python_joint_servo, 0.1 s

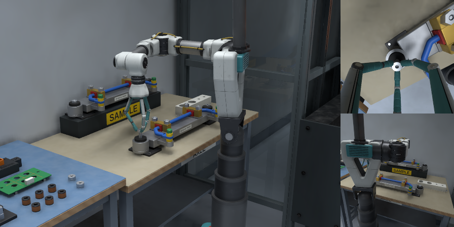R joints 94 14 -93 102 -87 85 78, 385 104 930, -4 4 -100, -99 -17 4, 19, tips 0 -16 198, 13 7 198, -13 8 199. Torso joints 341. Base. Camera -359 1882 1648, 31 -90 -32, -95 -32 0
arm.servo_j([1.638, 0.238, -1.621, 1.775, -1.518, 1.486, 1.365])
arm.gripper.move(0.019)
arm.move_thumb(0.000, -0.016, 0.198)
arm.move_index(0.013, 0.007, 0.198)
arm.move_middle(-0.013, 0.008, 0.199)
torso.move(0.341)
base.move(0.000, 0.000, 0.000)

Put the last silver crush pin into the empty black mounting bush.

arm.servo_j([1.607, 0.236, -1.646, 1.772, -1.554, 1.459, 1.365])
arm.move_thumb(-0.001, 0.005, 0.191)
arm.move_index(-0.013, -0.007, 0.186)
arm.move_middle(0.016, -0.011, 0.183)
